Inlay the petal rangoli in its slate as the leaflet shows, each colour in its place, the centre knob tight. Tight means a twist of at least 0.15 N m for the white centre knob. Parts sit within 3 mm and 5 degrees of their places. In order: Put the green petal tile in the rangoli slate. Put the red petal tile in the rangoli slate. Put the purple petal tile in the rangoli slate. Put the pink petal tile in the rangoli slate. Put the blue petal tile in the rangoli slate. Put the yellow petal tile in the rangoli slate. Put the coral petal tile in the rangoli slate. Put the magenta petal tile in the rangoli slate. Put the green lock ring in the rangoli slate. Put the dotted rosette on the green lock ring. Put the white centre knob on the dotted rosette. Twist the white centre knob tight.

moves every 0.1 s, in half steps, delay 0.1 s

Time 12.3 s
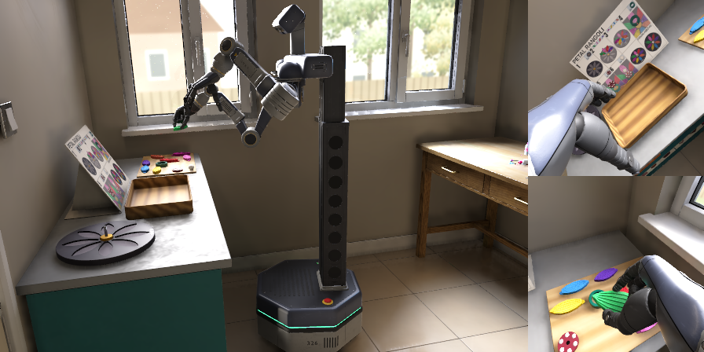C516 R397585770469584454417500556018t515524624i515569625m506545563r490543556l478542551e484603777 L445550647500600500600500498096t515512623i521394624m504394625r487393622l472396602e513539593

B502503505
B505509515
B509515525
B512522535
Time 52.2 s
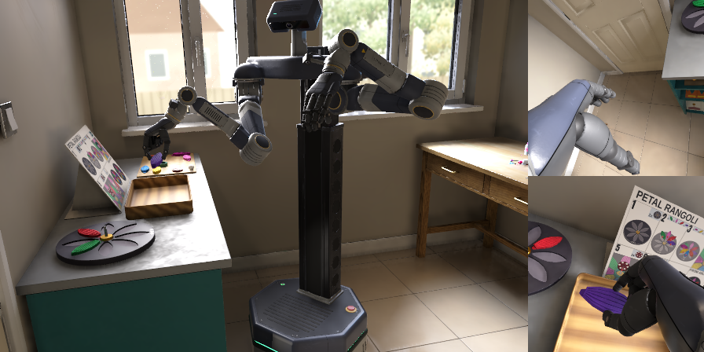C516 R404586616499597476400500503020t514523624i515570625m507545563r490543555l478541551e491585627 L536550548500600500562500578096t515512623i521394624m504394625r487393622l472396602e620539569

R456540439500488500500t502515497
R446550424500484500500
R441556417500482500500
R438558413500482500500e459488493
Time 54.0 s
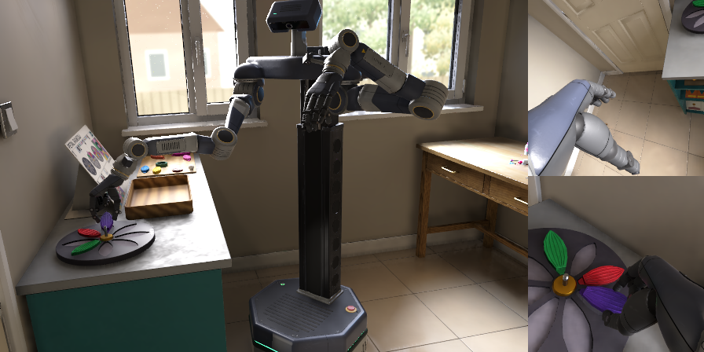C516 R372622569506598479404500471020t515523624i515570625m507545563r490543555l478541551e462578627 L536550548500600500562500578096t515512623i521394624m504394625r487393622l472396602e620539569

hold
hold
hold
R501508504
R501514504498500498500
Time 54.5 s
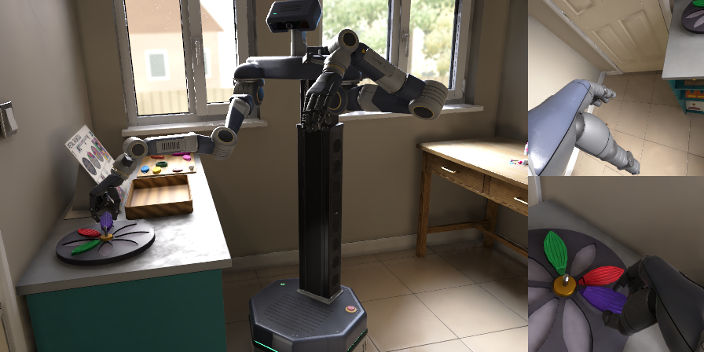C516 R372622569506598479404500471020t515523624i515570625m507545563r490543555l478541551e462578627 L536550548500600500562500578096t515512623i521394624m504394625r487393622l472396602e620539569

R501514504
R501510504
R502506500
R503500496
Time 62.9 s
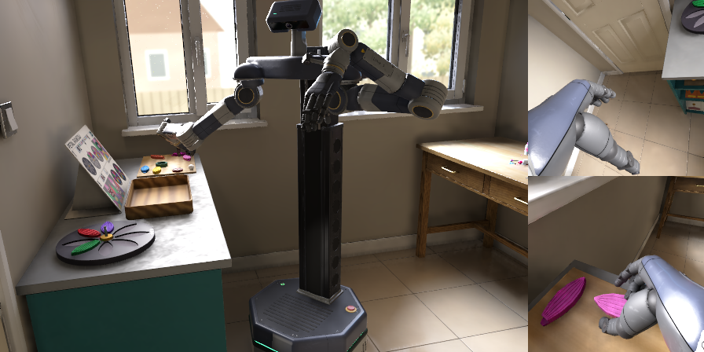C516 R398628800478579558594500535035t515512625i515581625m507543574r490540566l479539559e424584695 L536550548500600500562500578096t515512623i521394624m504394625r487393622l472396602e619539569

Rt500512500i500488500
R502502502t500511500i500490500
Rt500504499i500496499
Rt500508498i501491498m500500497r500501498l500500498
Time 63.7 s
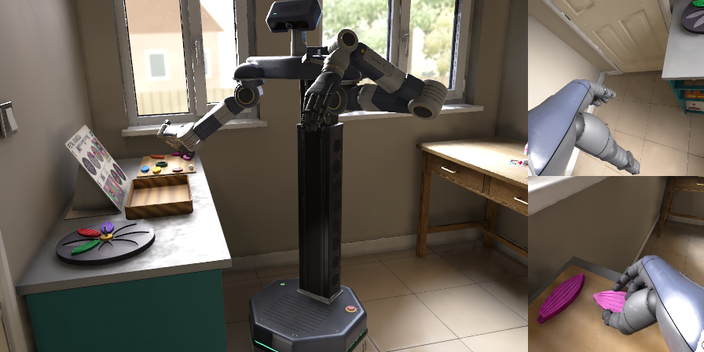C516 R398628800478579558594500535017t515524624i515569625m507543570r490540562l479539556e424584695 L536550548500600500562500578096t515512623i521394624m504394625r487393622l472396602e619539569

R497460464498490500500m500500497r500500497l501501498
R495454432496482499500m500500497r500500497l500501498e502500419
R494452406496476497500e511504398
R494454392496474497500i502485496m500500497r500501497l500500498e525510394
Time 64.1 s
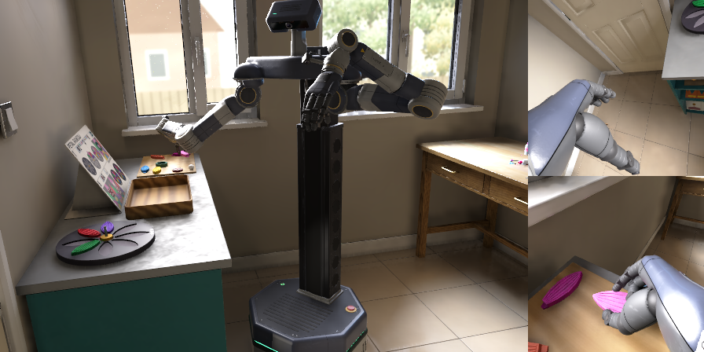C516 R396619787472580553588500547017t515524624i515569625m507544566r491540559l479541554e424585679 L536550548500600500562500578096t515512623i521394624m504394625r487393622l472396602e619539569

R494460388496472499500e537510396
R493462386496472497500m500501498l500501498e544508404
R491466386496472497500m500501498r499501499e549506411
R491468384496470497500e554504418
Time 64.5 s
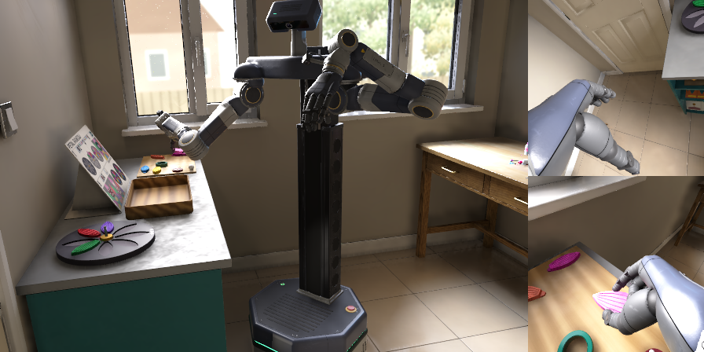C516 R394611761463582543576500564018t515524624i515569625m507544563r490541557l478541552e434587657 L536550548500600500562500578096t515512623i521394624m504394625r487393622l472396602e619539569

R489468384495470495500e559502424
R489470384495470495500r500502499e560498432
R489470384496470497500e561496440
R489470384495470495500e564496445
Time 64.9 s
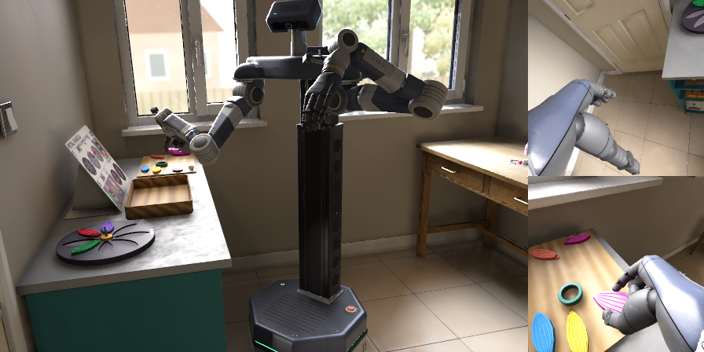C516 R391604735457584532560500580018t515524624i515569625m507545563r490543556l478542551e447587642 L536550548500600500562500578096t515512623i521394624m504394625r487393622l472396602e620539569

R489472384497470494500e560494452
R487472383497470494500e559490456
R487472383497470494500e556488463
R487472385497470494500e552486467
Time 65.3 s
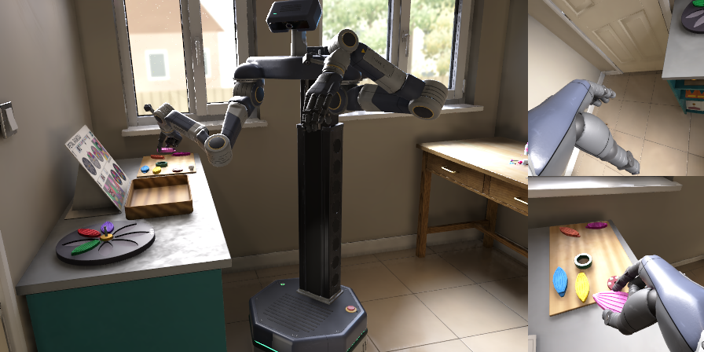C516 R388598708454587520540499592018t515524624i515569625m507545563r490543556l478542551e461585632 L536550548500600500562500578096t515512623i521394624m504394625r487393622l472396602e620539569

R487474385497470494500e549484470
R487474385497470494500
R487474385497470494500
R487474385497470494500
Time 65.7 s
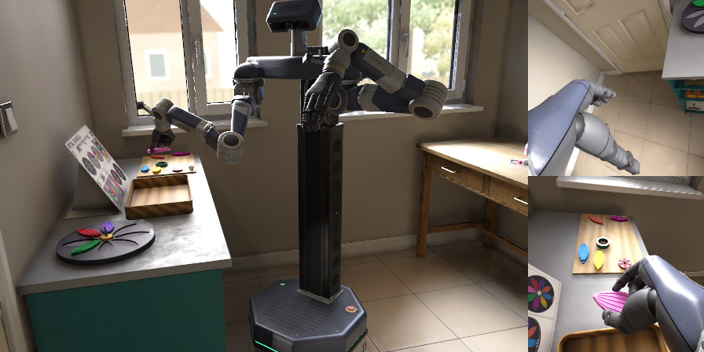C516 R385592682455589509518499598018t515524624i515569625m507545563r490543556l478542551e470582627 L536550548500600500562500578096t515512623i521394624m504394625r487393622l472396602e620539569

R487474383498470496500e531474478
R487474385499470496500e525472479
R489478397499472494500e518474484
R491480412499476496500e510478487
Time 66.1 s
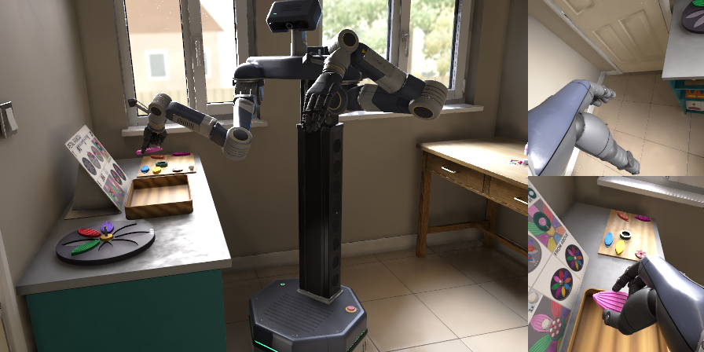C516 R383587656457590499496499600018t515524624i515569625m507545563r490543556l478542551e476576622 L536550548500600500562500578096t515512623i521394624m504394625r487393622l472396602e620539569

R492486439500482498500e507484491
R495492462500490498500
R498496484
R500498498498498500500
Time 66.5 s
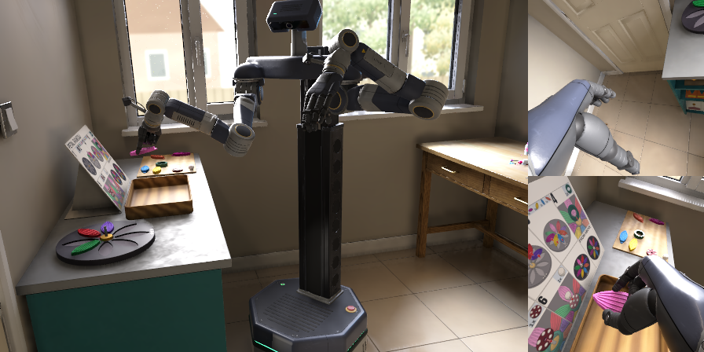C516 R382585646459591495487499599018t515524624i515569625m507545563r490543556l478542551e477574621 L536550548500600500562500578096t515512623i521394624m504394625r487393622l472396602e620539569

hold
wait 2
R499500504
R499500506
R497502506
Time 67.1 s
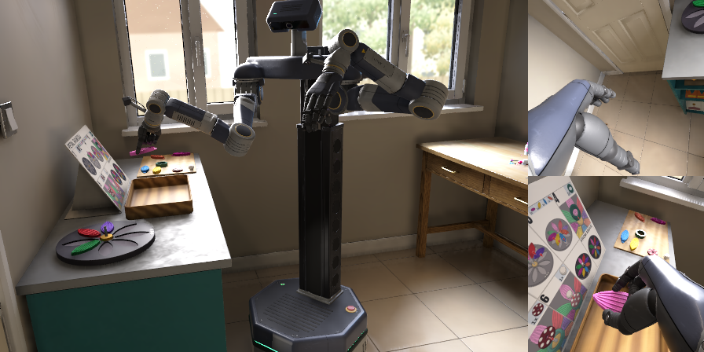C516 R382585646459591495487500599018t515524624i515569625m507545563r490543556l478542551e477574621 L536550548500600500562500578096t515512623i521394624m504394625r487393622l472396602e620539569

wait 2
R501498504
hold
B501501500
B507506500
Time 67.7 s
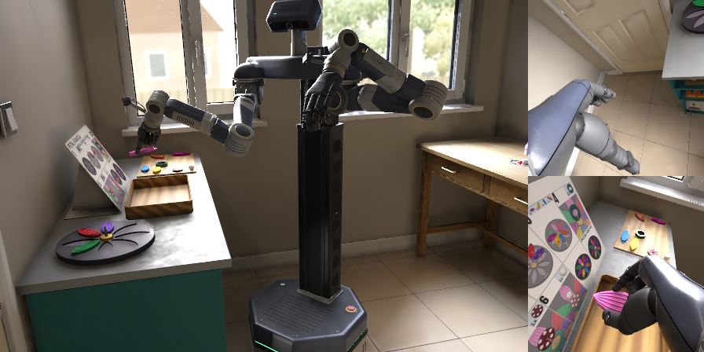C516 R381585647459591495487500599018t515524624i515569625m507545563r490543556l478542551e477574621 L536550548500600500562500578096t515512623i521394624m504394625r487393622l472396602e620539569

B515513500
B524521500
Rt503515497 B532528500
B538534500
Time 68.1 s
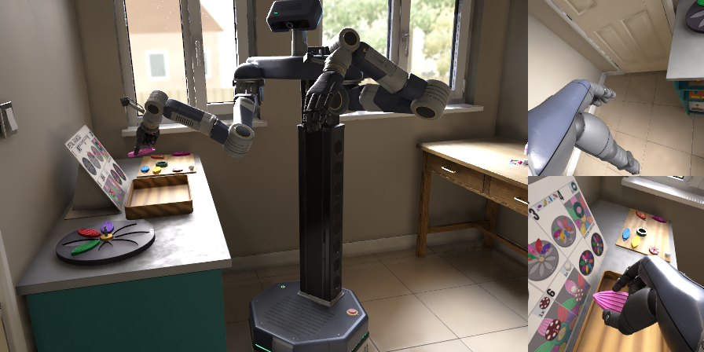C516 R381585637459591494487500599018t515524624i515569625m507545563r490543556l478542551e477574608 L536549539500600500562500578096t515512623i521394624m504394625r487393622l472396602e620539556

B543539500
B547542500
Rt500515496 B548543500
B548542500
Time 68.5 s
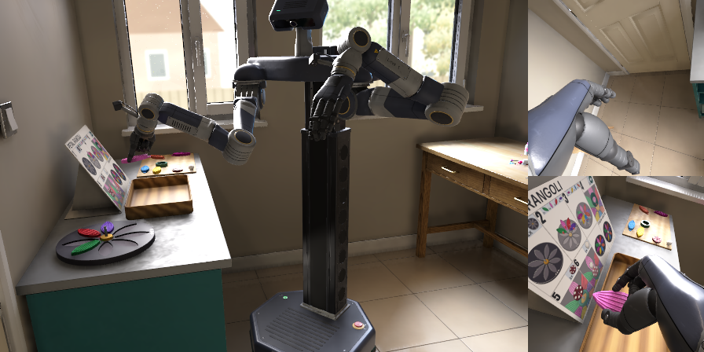C516 R383585610459591495487500599018t517524624i515569625m507545563r490543556l478542551e479574581 L538550512500600500562500578096t515512623i521394624m504394625r487393622l472396602e622539529

B547541499
B544538499
B538534500
B532528500
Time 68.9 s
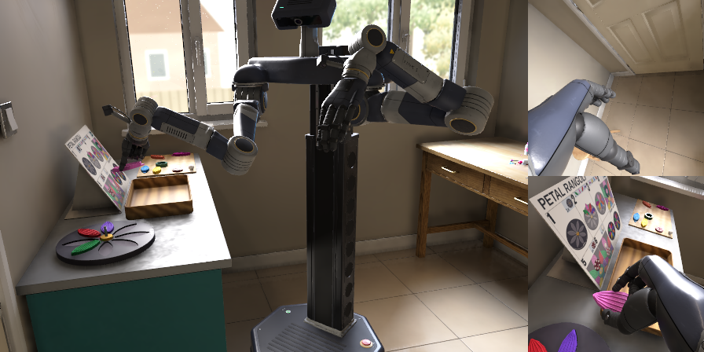C516 R384585584459591495487500599018t516524624i515569625m507545563r490543556l478542551e480574556 L539550485500600500562500578096t515512623i521394624m504394625r487393622l472396602e623539504

B524522500
B516514500
B507507500
hold
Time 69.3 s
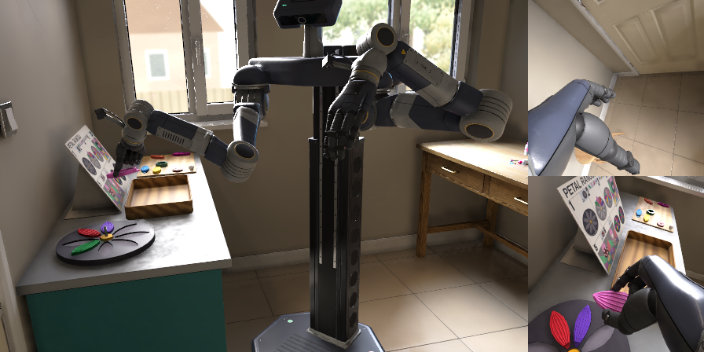C516 R385585571459591495487500599018t516524624i515569625m507545563r490543556l478542551e481574546 L540550472500600500562500578096t515512623i521394624m504394625r487393622l472396602e623539493

hold
hold
hold
hold
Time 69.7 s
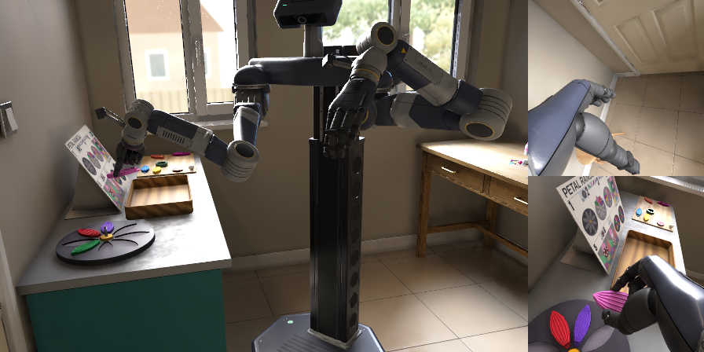C516 R385585572459591494487500599018t516524624i515569625m507545563r490543556l478542551e481574546 L540549473500600500562500578096t515512623i521394624m504394625r487393622l472396602e624539494

hold
hold
hold
R493508495
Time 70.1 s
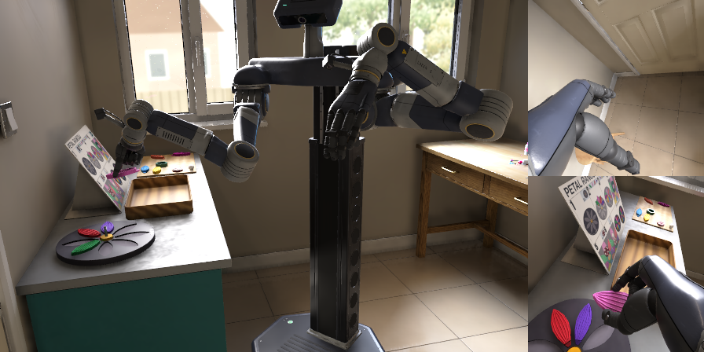C516 R385585572459591495487500599018t516524624i515569625m507545563r490543556l478542551e481574546 L540550473500600500562500578096t515512623i521394624m504394625r487393622l472396602e624539493

R482520484500498500500
R468538470500494498500
R454554457500492498500
R443568447500492498500
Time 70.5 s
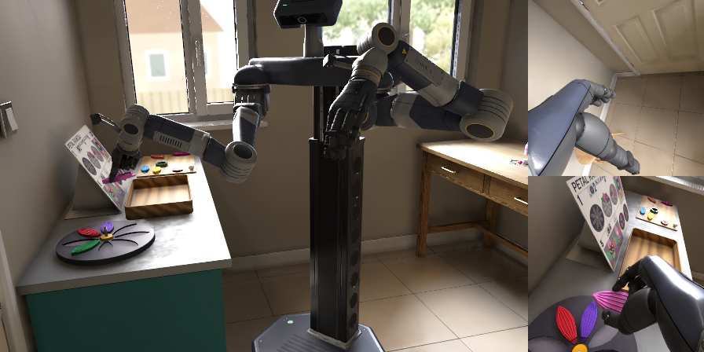C516 R380591566460591494484500599018t516524624i515569625m507545563r490543556l478542551e477575547 L540550473500600500562500578096t515512623i521394624m504394625r487393622l472396602e623539493

R438578439500490498500e459500509
R436582438500490498500e451496512
R438580437500490500500e443496515
R445576447500490500500e442496520
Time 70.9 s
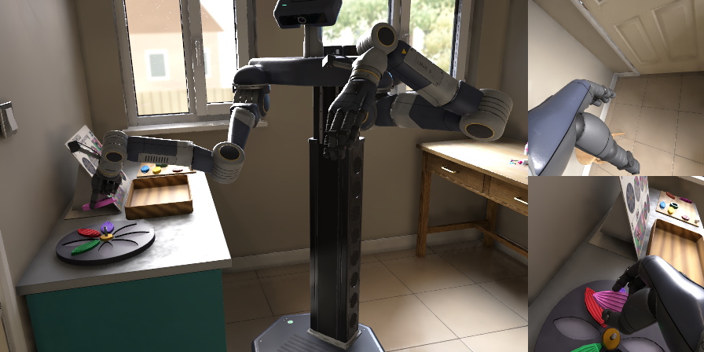C516 R367608553462592492478499597018t516524624i515569625m507545563r490543556l478542551e466575550 L540550473500600500562500578096t515512623i521394624m504394625r487393622l472396602e624539493

R456568457498492500500e444494519
R470550472498494500500
R484530486
R496512497
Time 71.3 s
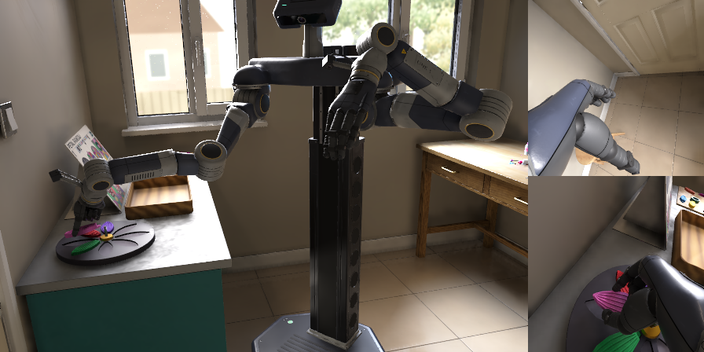C516 R358622544462592490473499596018t516524624i515569625m507545563r490543556l478542551e457574554 L540550473500600500562500578096t515512623i521394624m504394625r487393622l472396602e624539494

hold
hold
hold
hold
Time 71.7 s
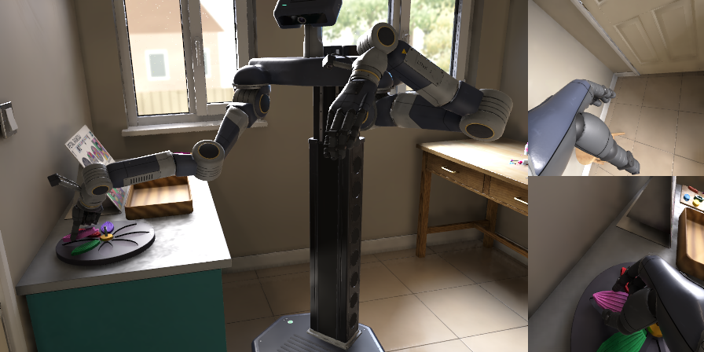C516 R358623543462592490473500596018t516524624i515569625m507545563r490543556l478542551e457574554 L540550473500600500562500578096t515512623i521394624m504394625r487393622l472396602e624539494

hold
hold
R502498502t500515497i502484496
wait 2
R500498502
hold
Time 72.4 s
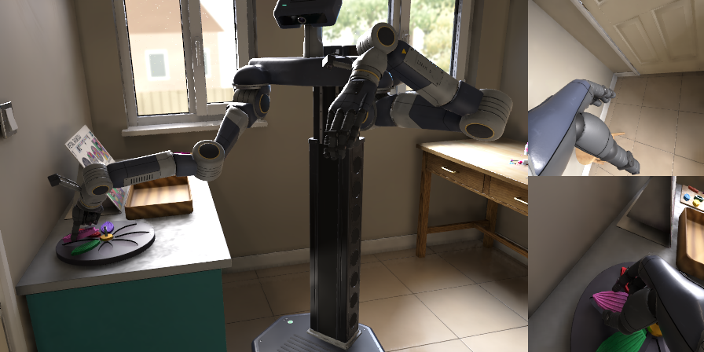C516 R358623543462592490473500596018t515523624i515568625m507545563r490543556l478542551e457575554 L540550473500600500562500578096t515512623i521394624m504394625r487393622l472396602e624539493

R500502502
R500510502498500502500
R501514504
R501510504
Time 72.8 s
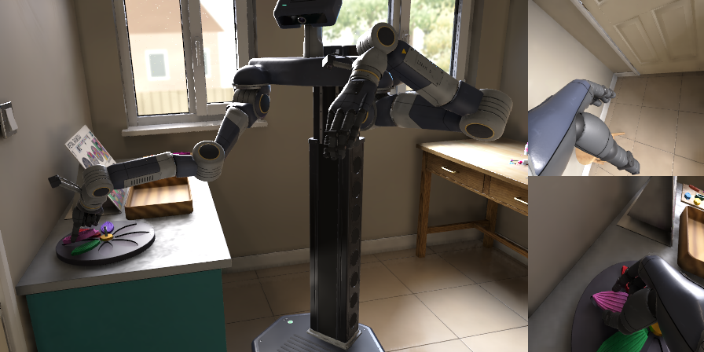C516 R358625543461592489473500596018t515523624i515568625m507545563r490543556l478542551e458576554 L540550473500600500562500578096t515512623i521394624m504394625r487393622l472396602e624539493

R498506502
R494504501
R492500501
R494500501498500502500
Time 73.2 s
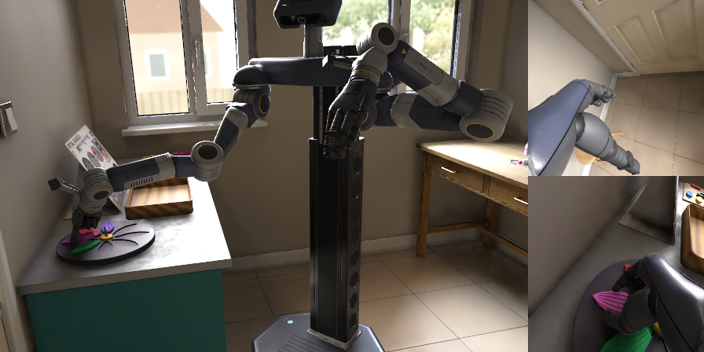C516 R357626543461592489473500596018t515523624i515568625m507545563r490543556l478542551e456575555 L540550473500600500562500578096t515512623i521394624m504394625r487393622l472396602e624539493

R500500502497500508500
R504502501496500515500
R504506503494500519500
R504506503494500519500
